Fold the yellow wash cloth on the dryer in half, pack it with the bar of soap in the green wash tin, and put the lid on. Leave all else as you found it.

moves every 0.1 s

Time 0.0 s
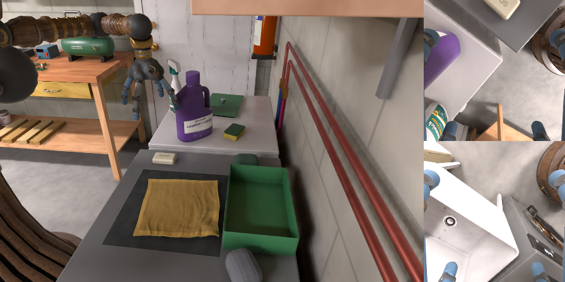C532 R381604271500600500525500597195t500390679i609500679m500609679r391500679e401536373 L439605492500600500475500403195t500610679i610500679m500390679r390500679e375544573

R499500499 L499499499i499500500r501500500
R501500503t500506500i494500500m500494500r506500500 L497500495500502500500t500494500i494500500m500506500r506500500
R504501509500501500500t500512500i489500500m500489500r511500500 L495501488500505500500t500488500i488500500m500512500r512500500
R509502516500503500500t500511500i489500500m500489500r511500500 L493503480500508500500t500489500i488500500m500512500r512500500
R513504523500504500500t500509500i489500500m500489500r511500500 L491505472500512499500t500491500i489500500m500511500r511500500
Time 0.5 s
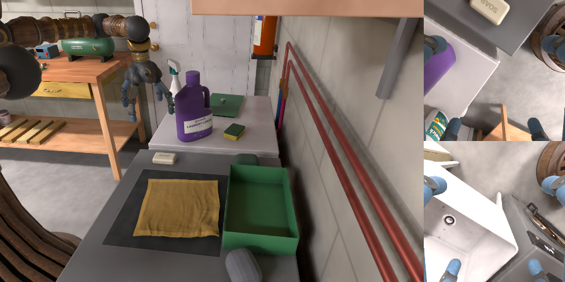C532 R384605276500600500528500596176t500402679i598500679m500598679r402500679e400537377 L438606486500600500466500406176t500598679i597500679m500403679r403500679e378545572

R516504527500504500500t500506500i489500500m500489500r511500500 L490505468500514499500t500494500i489500500m500511500r511500500
R516504527501504500500t500505500i489500500m500489500r511500500 L490505469500514500500t500495500i489500500m500511500r511500500e522501484
R516505526501504500500t500505500i489500500m500489500r511500500 L492506472500515500500t500495500i489500500m500511500r511500500e520501485
R516506525500504499500t500507500i489500500m500489500r511500500 L495506475500515500500t500493500i489500500m500511500r511500500e518504486
R516506525500504499500t500508500i489500500m500489500r511500500 L499505480500514500500t500492500i489500500m500511500r511500500e516504487
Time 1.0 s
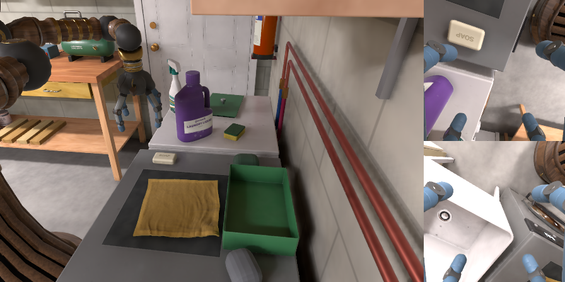C532 R394608292500600499536500593149t500412679i581500679m500581679r419500679e396538394 L435610471500600501441500419149t500588679i581500679m500419679r419500679e388546564

R516506524501504500500t500508500i489500500m500489500r511500500 L502505484499514500500t500491500i489500500m500511500r511500500e514504487
R516507523501503500500t500508500i489500500m500489500r511500500 L503506485499514500500t500491500i488500500m500511500r512500500e512504489
R516507523500503500500t500509500i489500500m500489500r511500500 L503506485500515500500t500491500i488500500m500512500r512500500
R516507524500504500500t500509500i488500500m500488500r512500500 L503505485500515499500t500491500i488500500m500512500r512500500
R516507524501504499500t500509500i488500500m500488500r512500500 L503505485500514499500t500491500i488500500m500512500r512500500
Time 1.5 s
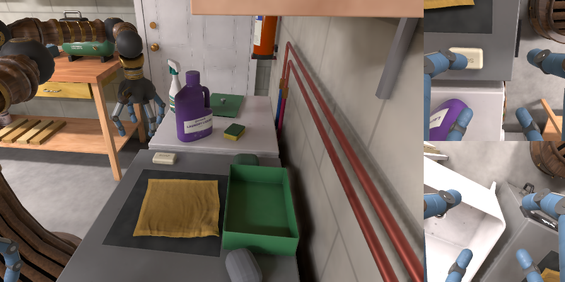C532 R403612305499600500543500590119t500426679i564500679m500564679r436500679e391540407 L437613463500600500421500439118t500574679i563500679m500436679r437500679e395547558

R516506524501503499500t500509500i488500500m500488500r512500500 L503505486500514500500t500490500i488500500m500512500r512500500
R516506523500503500500t500511500i487500500m500487500r513500500 L504505485500514500500t500488500i488500500m500513500r512500500
R517507523500504500500t500512500i487500500m500487500r513500500 L504506485499514500500t500488500i487500500m500513500r513500500
R517507524500504499500t500512500i487500500m500487500r513500500e490507516 L503506485499515500500t500488500i487500500m500513500r513500500
R516506524500503499500t500513500i487500500m500487500r513500500 L503505486500515499500t500487500i487500500m500513500r513500500
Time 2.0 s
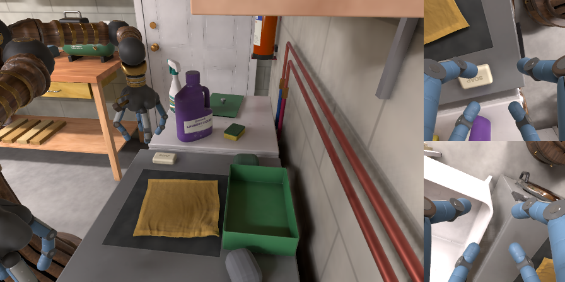C532 R413616319500600500549500587083t500443679i546500679m500546679r454500679e385542418 L440617455500600500407500464081t500556679i545500679m500455679r455500679e401549552

R515506523500503500500t500513499i487500499m500487499r513500499 L503505486500514499500t500487500i487500500m500513500r513500500
R516507523501504500500t500513499i488500499m500488499r512500499 L503505485500514500500t500487500i493500500m500511500r507500500e511501487
R516507524501504499500t500513500i494500500m500494500r506500500 L503505485500514500500t500487499i494500499m500506499r506500499e511499487
R516506524500503499500t500512500i496500500m500496500r504500500 L504506485500514499500t500487499i496500499m500504499r504500499
R516506524500503500500i499500500m500499500r501500500 L503506486500515499500t500496498i491500497m500508497r509500497
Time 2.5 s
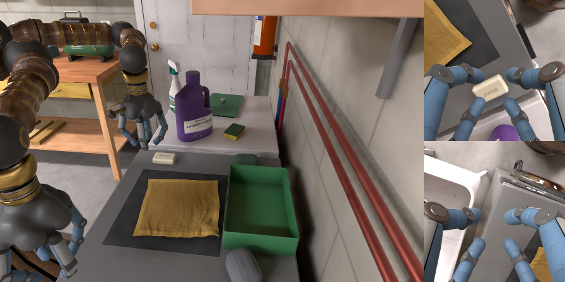C532 R422620333500600500555500584050t500463679i533500679m500533679r467500679e379544427 L443621447500600500400500490048t500535678i533500679m500467679r467500679e407550546

R516506523501504500500t500506497i488500495m500488495r512500495 L503505486500515500500t500490495i479500491m500520491r521500491
R516507523501504500500t500502500i499500500m500499500r501500500 L503505485500514500500t500497501i500500501m500500501r500500501
R516507523500504499500t500504499i494500498m500494498r506500498 L503505485500514500500t500494499i495500498m500506498r505500498
R516506524500503499500t500511495i486500493m500486493r514500493 L504505485500514499500t500487494i486500492m500514492r514500492
R516506524500503499500t500500501i503500502m500503502r497500502 L504506486500515499500t500502501i505500502m500494502r495500502e509500486
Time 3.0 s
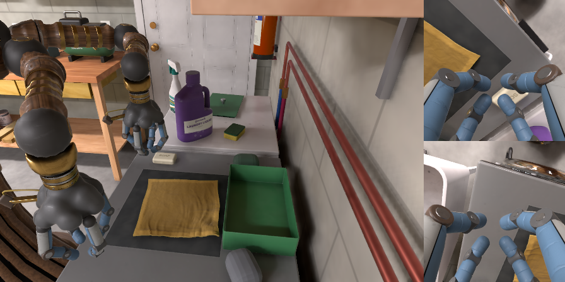C532 R431624346500600500561500580028t500473675i521500674m500521674r479500674e374544432 L445624440500600500402500518019t500523673i516500672m500485672r484500672e412551539

R516506523500504500500t500497502 L503506485500515500500i511500505m500488505r489500505e509500486
R516507524500504500500i511500505m500511505r489500505 L503505486500514500500e508503486
R516507523501503499500 L503505485499514500500t500503502e507504487
R516506523501503499500i502500500m500502500r498500500 L504506486499514499500e507501487
R516506524500504500500 L503505485500514499500e507503487
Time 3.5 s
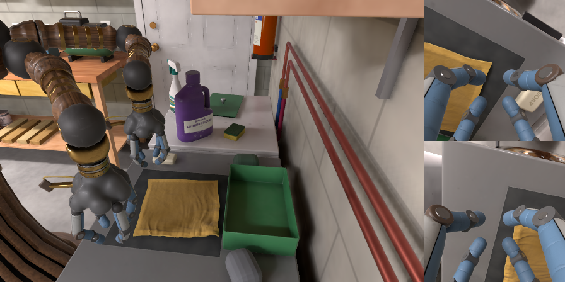C532 R441628360500600500566500575044t500468678i531500679m500531679r469500679e371546436 L448628432500600500411500545044t500532679i531500679m500469679r469500679e416551532

R516506524500504500500 L503505485500515500500e507504486
R516507523500504499500 L503506486500515500500e507504485
R516506523501503499500 L503506486500514500500e507502485
R515506524501503499500 L503505486500514499500e506502487
R513505520500503499500 L503504487500512499500e505502489
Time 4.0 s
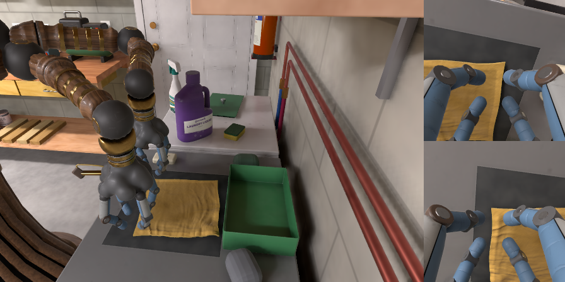C532 R450632373500600500571500570044t500468678i532500679m500532679r468500679e369547438 L451631425500600500426500568044t500532679i531500679m500469679r469500679e420552524

R510504515500502500500 L501503490500509500500e504502491
R506501509 L500501494500505500500
R501500503501501499500
L499499499
hold
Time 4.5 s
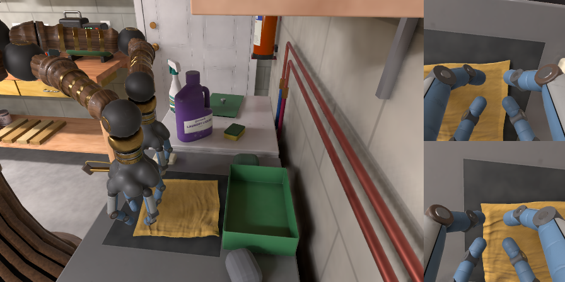C532 R452633377500600500573500569044t500468678i532500679m500532679r468500679e368548438 L451632423500600500431500572044t500532679i531500679m500469679r469500679e421552521

R499499499
hold
R499499499 L499499499500501500500
R498498498 L498498499
hold
L498499499
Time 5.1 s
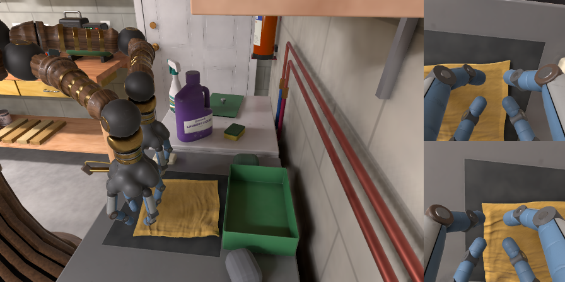C532 R452632376500600500573500569044t500468678i532500679m500532679r468500679e369548438 L451632422500600500431500573044t500532679i531500679m500469679r469500679e421552521

hold
hold
R499506500 L499506500
R499514501 L500514500
R500519502 L501520499500499500500
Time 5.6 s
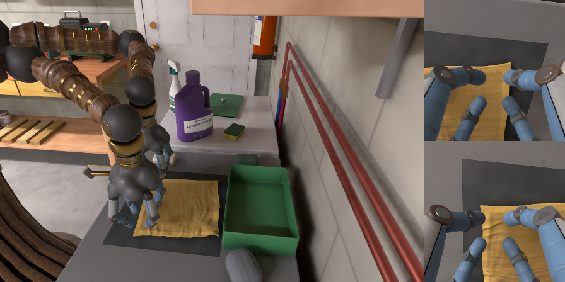C532 R452637377500600500573500569044t500468678i532500679m500532679r468500679e369549438 L451636422500600500431500573044t500532679i531500679m500469679r469500679e421554521

R500521502499499500500 L502521499
R500520502 L502519500e499510498
R499516502 L501516500e499507499
R498508500 L500509500500500499500
hold
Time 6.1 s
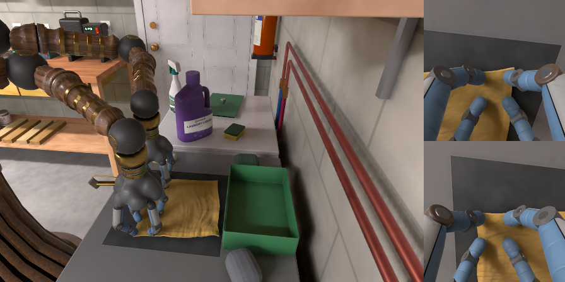C532 R453645378500600499572500569044t500468678i531500679m500532679r468500679e368554437 L453645423500600500431500572044t500532679i531500679m500469679r469500679e420559520

hold
Lr499500500
R499500500
R499501500 L499501499
R499502499 Lm500499500r499500501
L499502499
R499502499t500502500i498500500m500498500r502500500 Lt500497500i498500501m500502501r501500501
Rt500508500i496500500m500496500r504500500 Lt500495500i496500500m500504500r504500500
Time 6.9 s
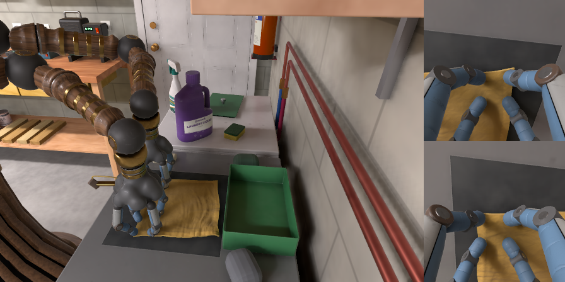C532 R453645378500600500572500569044t500468678i531500679m500531679r469500679e368554437 L453645423500600500431500572043t500532679i531500679m500469679r469500679e420559520

Rt500504500 L499503499t500495500i495500500r505500500
R499503499t500505500i495500500m500495500r505500500 Lt500499500i494500500m500506500r506500500
Rt500504500i499500500m500495500r506500500 Lt500500499i494500499r501500499
Rm500494499r501500499 L499503499i494500499m500506500r501500499
R499503499t500504498i491500497m500493497r509500496 Lt500488495i484500492m500513493r516500492
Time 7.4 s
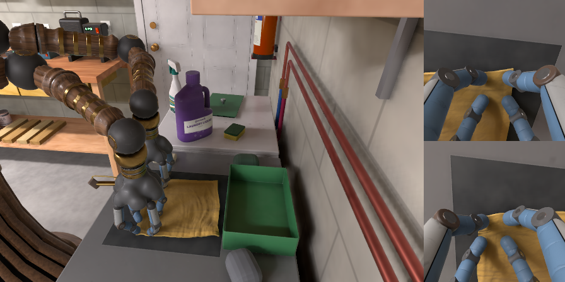C532 R453645378500600500572500569031t500476679i531500680m500526679r470500680e369554437 L453645422500600500431500572037t500530679i528501680m500474680r470500679e421559520

Rt500513493i475500488m500479489r524500488 Lt500478490i471499483m500526484r530500484
Rt500521487i463500479m500468480r535500480 Lt500473485i463500475m501534476r538500476
Rt500521487i465500477m500470479r532500479 Lt500482489i475500482m500524483r526500483
Rt500514491i479500486m500480486r521500486 L498499499t500487492i482499488m501518488r521500487
R498499500t500511494i482500489m500483489r518500489 L498500499t500488493i485498490m501516489r519500488
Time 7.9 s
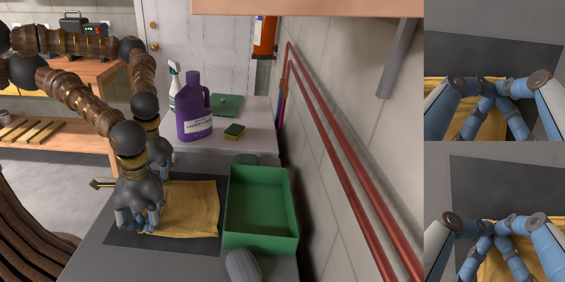C532 R453646378500600500572500569006t500486673i514500672m500512672r487500672e368555437 L453646422500600500431500572004t500514672i507502669m499491670r489500671e420559520

R498501500t500510494i484500490m500485490r516500490 L498501499i486498491m501516490r518500489
R498502499t500509495i485500491m500486491r515499491 L499502500t500490494i487498492m501515491r517501490
R499503499t500507496i487500493m500489493r513499493 L499504500t500491495i489498493m501513492r515501491
R499504499t500506497i489500495m500491495r511499495 Lt500493496i491498495m500511494r512501493
R499505499t500505498i491500496m500492496r509499496 Lt500495498i494498497m500508496r510501495
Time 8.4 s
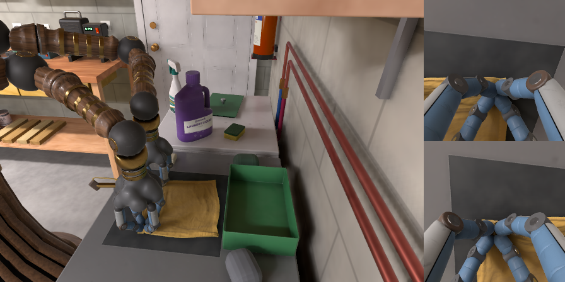C532 R453646378500600499572500569006t500486674i514500673m500512672r486501673e368555437 L453646422500600500431500572005t500514673i508502670m500490671r489499672e420560520

Rt500504498i493500496m500494497r507499496 L499504499t500496499i496498498m500506497r507501497
R498504499t500506497i490500494m500491495r510499494 Lt500494497i492499495m500509494r510501494
Rt500514491i479500486m500480486r521499486 Lt500486491i481499487m500520486r521501485
Rt500516489i475500483m500476483r525499483 L498503500t500484490i479499485m500523484r524501483
R499503500
L499503499
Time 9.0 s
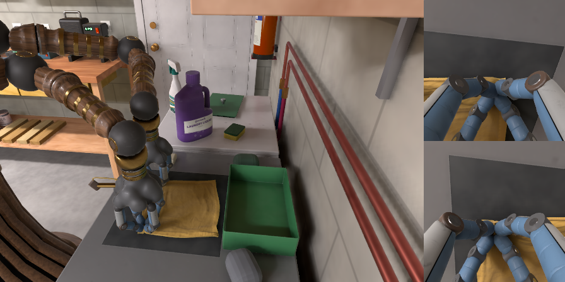C532 R453646378500600499572500569005t500487674i514500673m500511673r487501673e369555437 L453646422500600500431500572004t500513674i507501671m499490672r489499672e420560520

hold
hold
R498501499t500517489r525499482 L499501499t500484490
R498496499e502495497 L499496499e499496500
R499488499e502487497 L499488499i480499485r524501483e499488500
R499479499i475500482m500476482e502480497 L498479499m500523483e500481500
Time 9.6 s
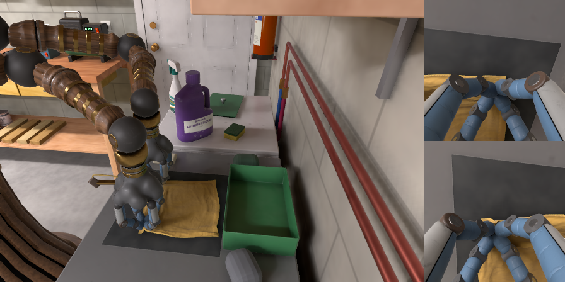C532 R453643378500600499572500569001t500488674i512502673m500508671r488502673e369552437 L453643422500600500431500572004t500513674i507501671m500490672r489499673e420557520

R497473500m500479485e502478498 L497473500e500478501
R498471500e502477498 L498472500e500477500
R499475500e503478497 L499475500i479499485e500478499
R499478499e503480496 L499477499e500479499
R498479499e503480497 L499478499r525501482e500480499
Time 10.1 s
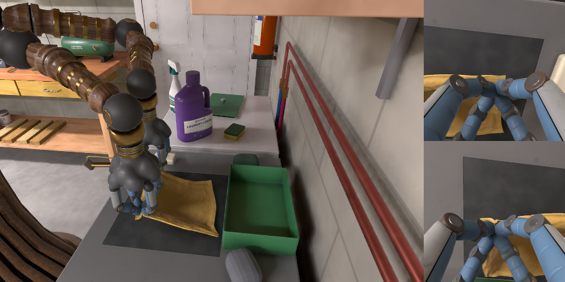C532 R453629378500600499572500569001t500487674i513501673m500508671r488502673e368539437 L453629422500600500431500572004t500513674i507501671m500490672r489499673e420544520

R497479499e503481497 L499478499t500483489e500481499
R497478499e503481497 L498479499m500524483e500481499
R497480499i475498483r524499483e503482497 L498481499e500482499
R498485500m500479484e503486496 L499486500e500485498
Re503493496 L499493500e500491497
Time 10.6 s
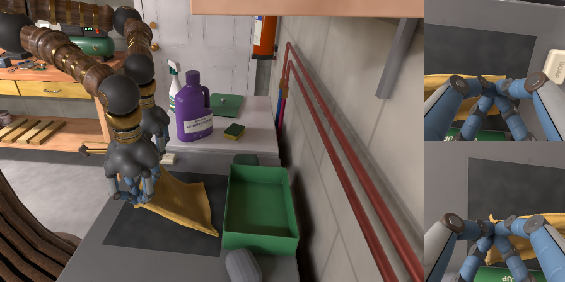C532 R453620378500600499572500569001t500488674i512502673m500509672r491498672e368528437 L453620423500600500431500572004t500513675i507501671m500490673r490499673e420534520

Rt500517489
R497499499
Ri475498482m500478484
hold
hold
hold
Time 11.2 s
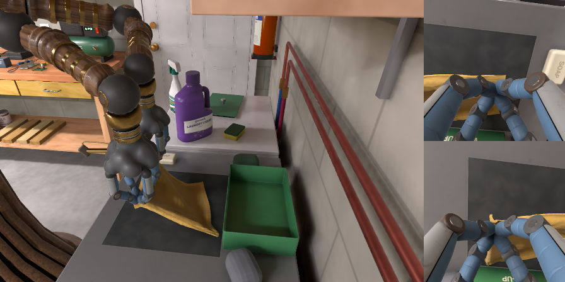C532 R453620378500600499572500569001t500488674i512502673m500509672r491499672e368528437 L453620423500600500431500572004t500513675i507501671m500490673r490499673e420533520

R497506500 L499503499
R497515500 L499507498
R497524500 L499511498
R497529499 L500514498
R497531499501500500500 L500515498
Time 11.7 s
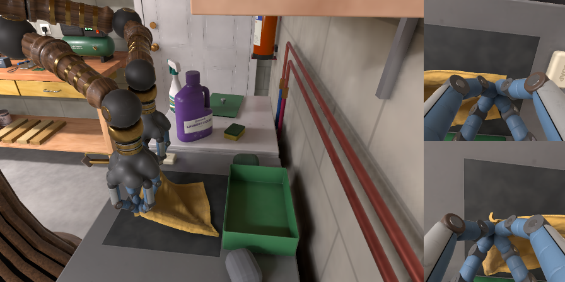C532 R452630378500600499572501569001t500488674i512502673m500509672r491499672e368533435 L453625422500600500431500572004t500513675i507501671m500490673r490499673e420536519

R497531500 L500514498
R497526499 L500512498
R498518500i475498482 L499509499
R498509500t500507494i486498490m500490492r510501492
R498501500t500488501i509498500m500512502r488501502 L499499500
